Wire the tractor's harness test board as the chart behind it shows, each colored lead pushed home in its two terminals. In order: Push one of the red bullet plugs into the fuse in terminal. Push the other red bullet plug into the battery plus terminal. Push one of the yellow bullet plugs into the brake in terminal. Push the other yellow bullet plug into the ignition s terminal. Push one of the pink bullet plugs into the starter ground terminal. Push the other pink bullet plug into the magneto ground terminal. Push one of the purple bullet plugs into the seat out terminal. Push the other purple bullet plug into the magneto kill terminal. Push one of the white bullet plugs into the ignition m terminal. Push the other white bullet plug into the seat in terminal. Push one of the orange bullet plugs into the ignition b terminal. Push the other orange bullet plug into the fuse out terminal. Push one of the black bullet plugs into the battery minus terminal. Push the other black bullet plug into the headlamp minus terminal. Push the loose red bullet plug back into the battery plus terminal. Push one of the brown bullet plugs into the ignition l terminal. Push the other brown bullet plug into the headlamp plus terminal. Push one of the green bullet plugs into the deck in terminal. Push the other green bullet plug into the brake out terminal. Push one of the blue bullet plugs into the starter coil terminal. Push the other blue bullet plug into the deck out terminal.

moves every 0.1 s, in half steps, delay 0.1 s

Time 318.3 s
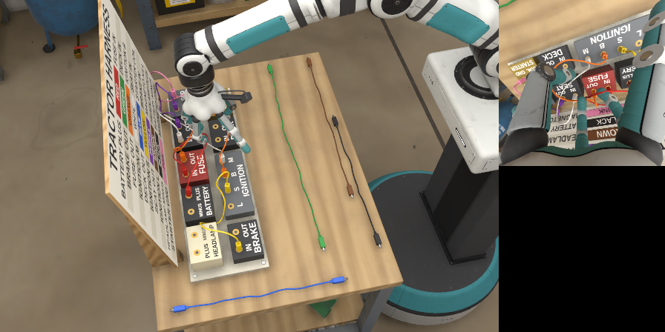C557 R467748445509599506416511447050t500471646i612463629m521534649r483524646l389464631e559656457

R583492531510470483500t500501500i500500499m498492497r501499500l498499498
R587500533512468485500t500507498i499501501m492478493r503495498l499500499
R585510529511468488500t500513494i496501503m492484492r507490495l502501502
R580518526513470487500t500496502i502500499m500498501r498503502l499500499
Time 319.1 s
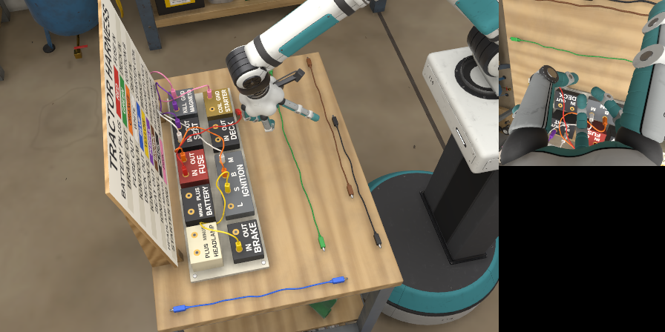C557 R503754458519593532452537420036t500474646i612463630m516521646r485521646l389464631e575640456

R578528527516470492500l497499497
R577530525516468492500r499501500
R576530526515468494500i502499498
R577532528515470494500
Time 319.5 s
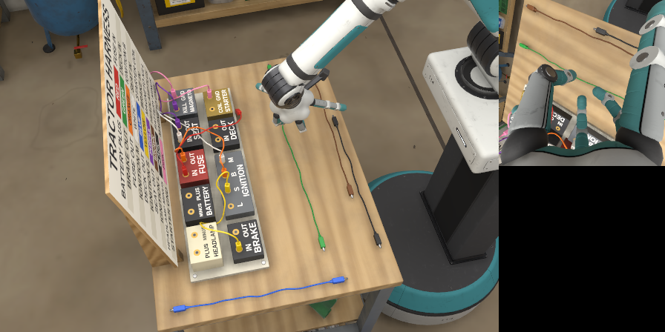C557 R520761464514587547475549417040t500472647i611464631m516522647r484523647l388464630e582635454

R577534528517470496500
R574538527518470498500i501500499
R572540528518470498500
R569544531518470498500
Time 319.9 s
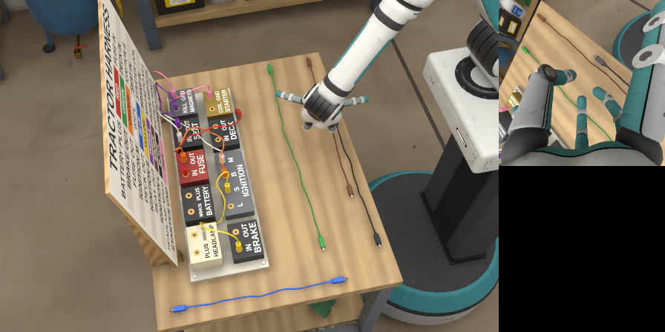C557 R536769470503580560495560420040t500472647i613463629m516522647r483523647l388464630e586633451

R556546530517470500500
R544546526516472502500
R527536518513478501500
R512524511508484502500
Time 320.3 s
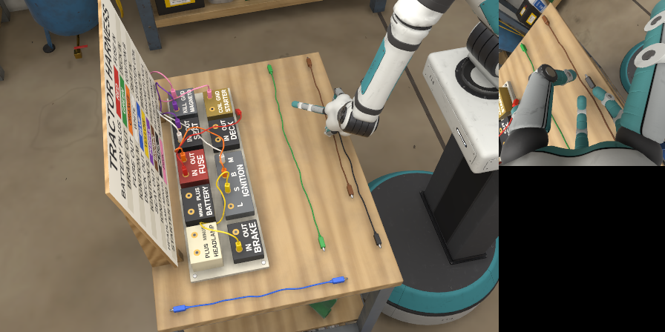C557 R545778475490572569511570429040t500472647i613463629m516522647r483523647l388464630e582637446

R506512508
R503504505500498500500
hold
hold
R498508508500498500500
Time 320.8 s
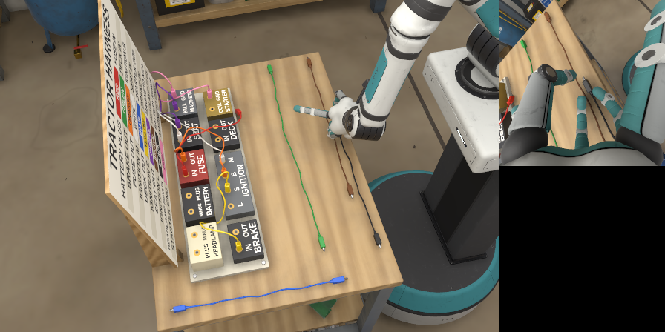C557 R545780476487571569513571430040t500472647i613463629m516522647r483523647l388464630e580638445

R499518513
R497522514500498500500
R496518512498498501500
R498514508498498501500
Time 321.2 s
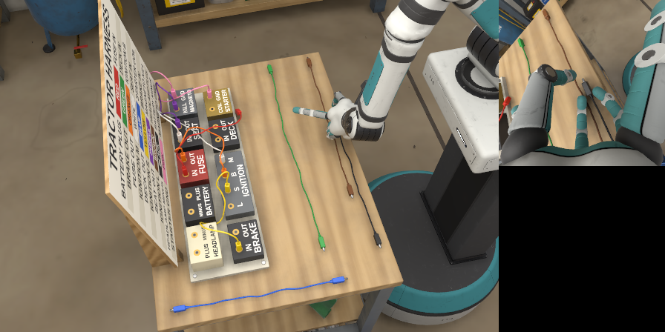C557 R544784478486571569515571431040t500472647i613463629m516522647r483523647l388464630e576641445

R503510505
hold
Rm500502500r500504501
Rr500505502
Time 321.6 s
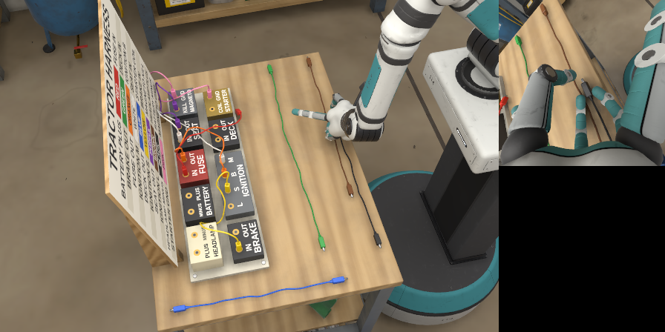C557 R544786478485571569515570430037t500472647i613463629m516521646r484519645l388464630e576642445

Rr500506502
Rt500502500m499501501r501504502l499500499
R502504503t500506500m497498501r503500502
R502508503
R502510506t500506499m497497500r503499501
R502508506m497498500r503500501
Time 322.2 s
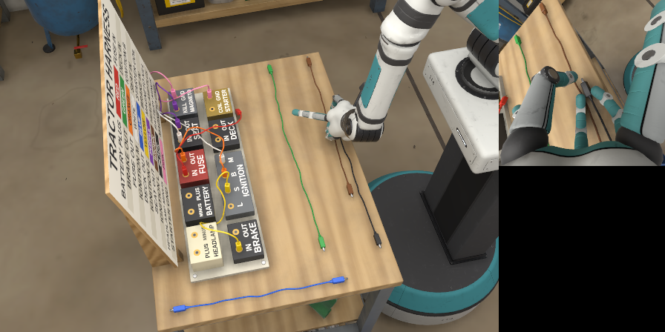C557 R544786478485571569515570430028t500477647i613463629m514517646r486515645l389464631e575643445

Rt500508496i498501502m496497498r504499499l499500499
Rt500516491i495502505m492491494r509493495l502500501
Rt500522486i494502505m488486489r512488490l505501504
Rt500515491i494502505m489488491r511490492l506502505
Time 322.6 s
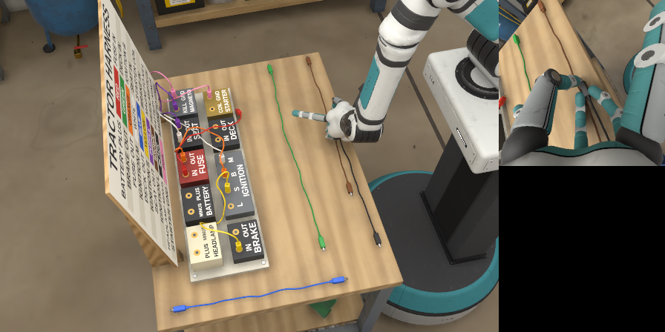C557 R544787478485571569515570430012t500490641i611464631m512512644r488510643l392465634e574643444

Rt500506497i494502505m489492493r510494494l505502504
Rt500497504i494502505m492498497r508499498l504502503
Rt500491507i494502505m495502500r505504501l504501503
Rt500490507i494502504m496504501r504505501l501500501
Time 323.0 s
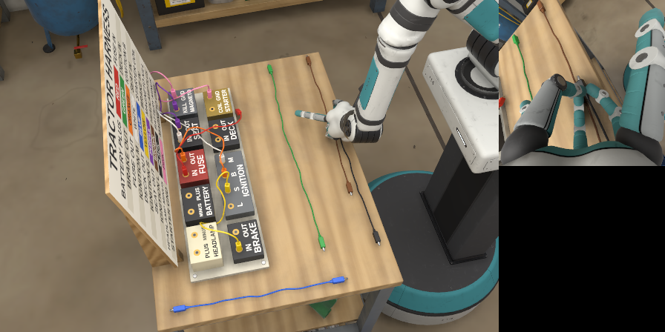C557 R544787479485571569515570431005t500496638i603467638m512507642r488506642l402468641e574643444

Rt500490506m497505502r503506502
Rt500489506i508497493m500507504r499508505l489496491
Rm499507503r500508504l488496491
Ri511496491m498506502r500509504
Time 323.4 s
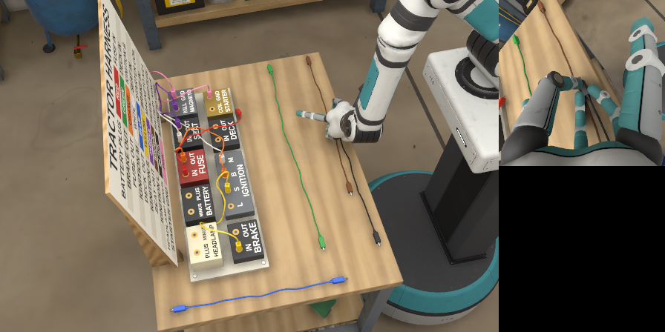C557 R544787479485571569515570431017t500484645i603467638m513513646r488510645l399467639e574643444

Ri508497493m498506502r500510503l493498494
Rt500499500m497506502r500510504l495499495
Rt500502499m497504501r501506502l496499496
R501500502t500501500i501500499m496503501r502506503
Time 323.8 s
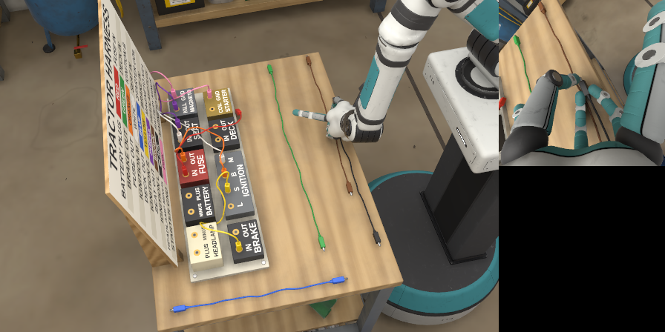C557 R544787479485571569515571431021t500481647i612463629m513514647r488512646l390464632e574643444

R501494502t500501500
R501488502r503507502
R501482502m495501499r503506501
R501474502m495499499
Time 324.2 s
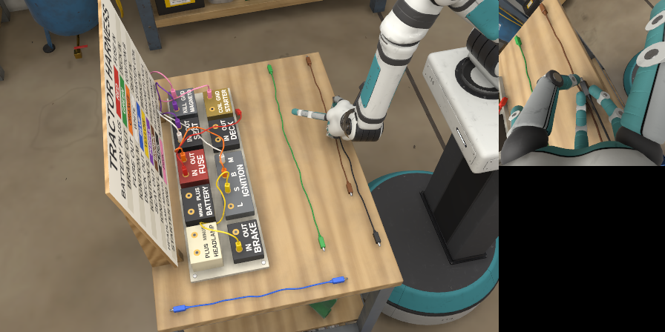C557 R544785479485571569515570431024t500482647i613463629m512517648r488517648l388464629e576641445

R502468503m495498498r504501499
R502468503r505499499
R501470502m495497497r506498498
R501476502m494497497r506497498
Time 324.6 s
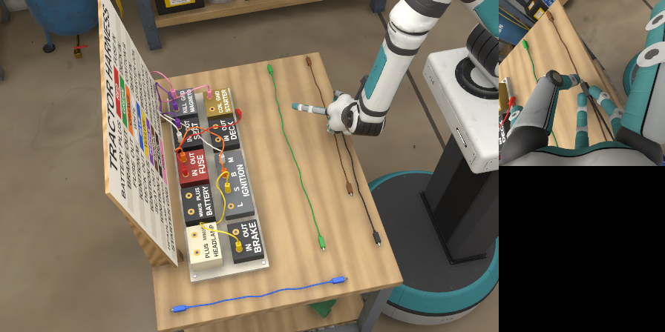C557 R544779479485571569515570430025t500482647i613463629m512517648r487518649l388464629e582636448

R502484503m494496497r506497497
R502490503r506497497
Rm494496497r507497497
R501498502m493497497r507497497
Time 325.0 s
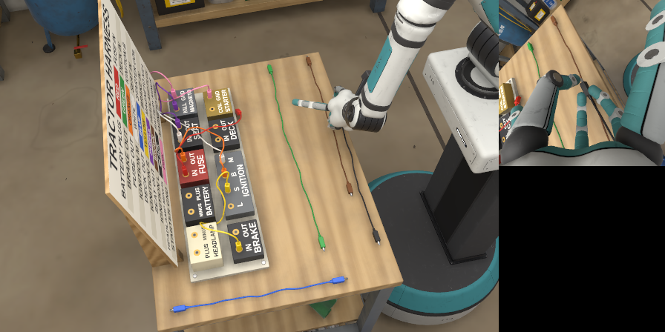C557 R544776479485571569515570430022t500482647i613463629m512515647r488516648l388464629e584635449

hold
Rm493498497r507497497
Rm492498497r508497497
R500496500499502498500
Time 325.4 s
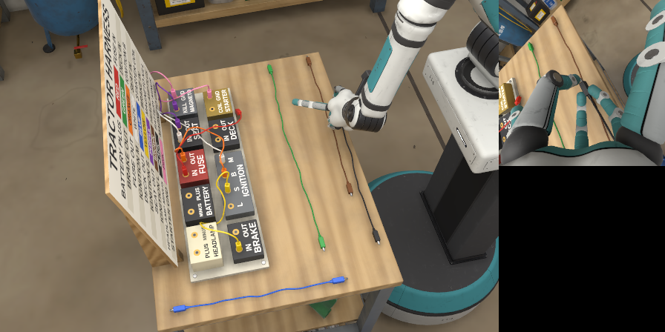C557 R544776479485571569515570431021t500482647i613463629m512514647r488515647l388464629e584635449

R490484492492508498500m492498497
R476470482484516498500r509498497
R460462469482522498500
R446462456479526497500m491498497
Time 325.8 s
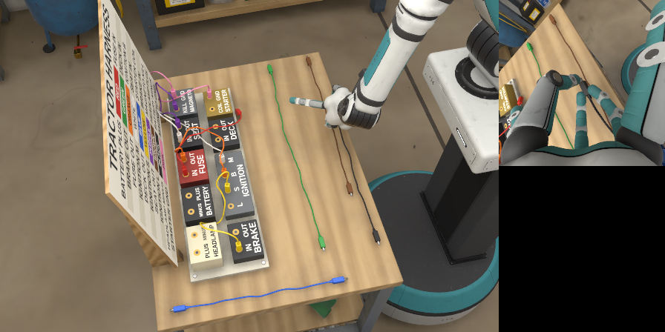C557 R540771475492576564509565424020t500482647i613463629m512514647r488514647l388464629e588632452

R439466449476528500500r509498496
R436468449477528501500
R435470447477526501500m490499496r510498496
R436470449475526502500
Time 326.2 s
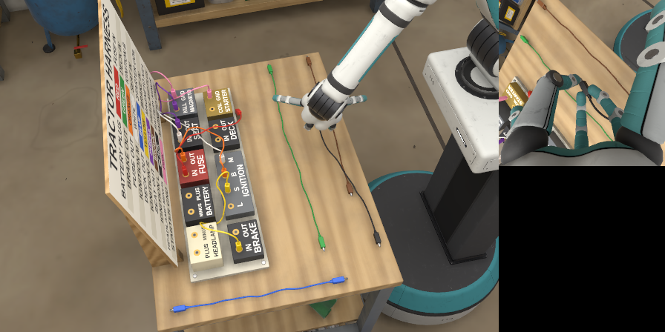C557 R527764463504586551492551414020t500482647i613463629m512514647r489514646l388464629e586633453

R439472449476526504500
R438474448477528506500r510499497
R437474446476528507500m489499496
R438474448477526508500
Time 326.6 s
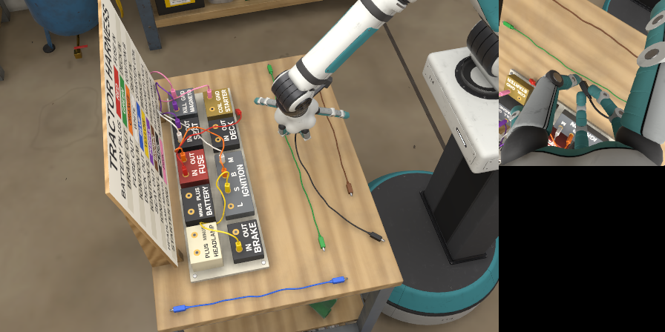C557 R511758449510595531470532410020t500482647i613463629m512514647r489514646l388464629e581636453

R438474450478526510500
R439476449478526510500r511499497
R438476448478526510500m488498496
R438478448479528512500
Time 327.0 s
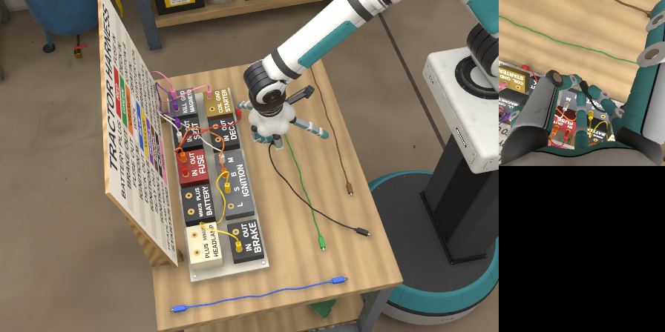C557 R499754438508598515453517414020t500482647i613463629m512514647r489514647l388464629e577639452

R438478448480528513500
R438478448481526515500r512499496
R440478447482526517500m487498496
R440480447481528518500
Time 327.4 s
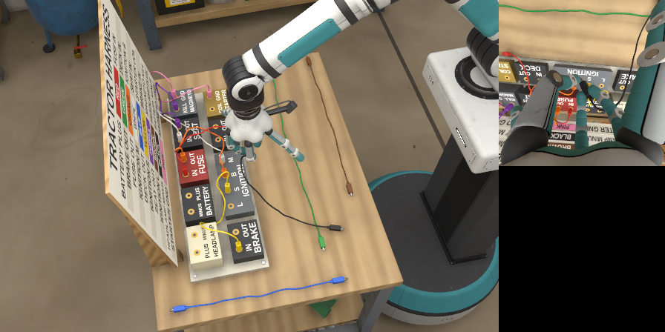C557 R484749425500600500435500424020t500482647i613463629m512514647r489514647l388464629e572643451

R437482446481528518500
R437482446483526518500m487498495
R438486448485526520500r513500496
R438492448486526522500m486498495
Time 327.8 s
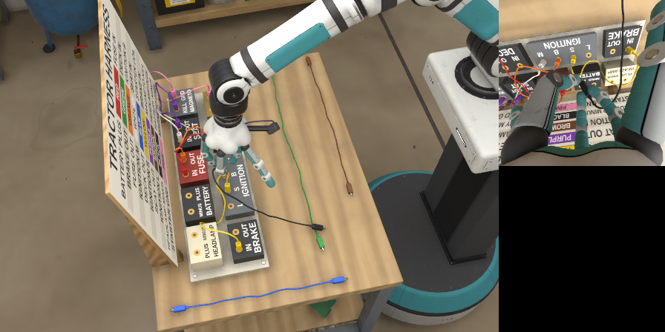C557 R469746412486598489422482440020t500482647i613463629m511514647r489514647l388464629e569647448

R440506454487526521500r513500495
R445526462487528521500
R461554478488528522500m486498494
R478574493490526524500
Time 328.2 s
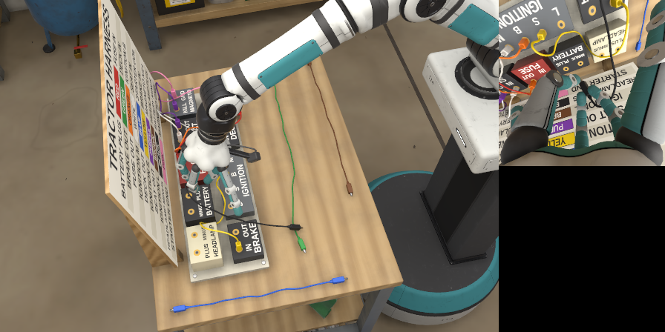C557 R456750402469594485415465460021t500482647i613463629m511515647r489515647l388464629e565653444

R491574501492526524500r514499495
R498562504494526523500
R502542503495522518500m486498494
R506524501496514512500
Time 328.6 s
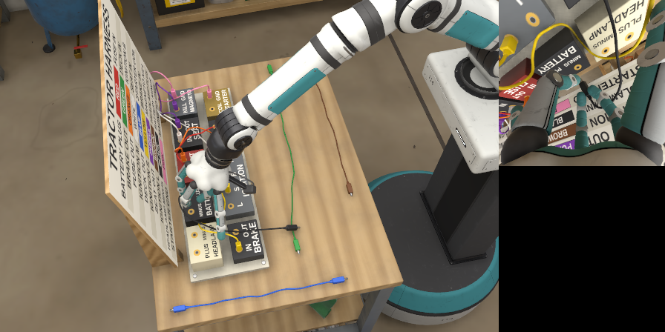C557 R453765401450586489416449481021t500482647i613464629m511514647r488515647l388464629e564655441

R504510502m485498494r515499495
R502502503499502503500
hold
Rm485497495
